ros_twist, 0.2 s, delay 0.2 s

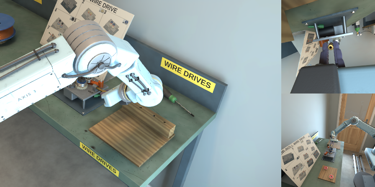R 652 11 72, -1 85 -52, -100 -1 0, 12. Base. Camera -4 -545 707, 68 44 -59, 62 -78 14

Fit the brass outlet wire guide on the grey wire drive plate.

twist: {linear: {x: -0.001, y: 0.027, z: 0.001}, angular: {x: 0.00, y: 0.00, z: 0.00}}
gripper: {position: 0.000}
cmd_vel: {linear: {x: 0.000, y: 0.000}, angular: {z: 0.00}}
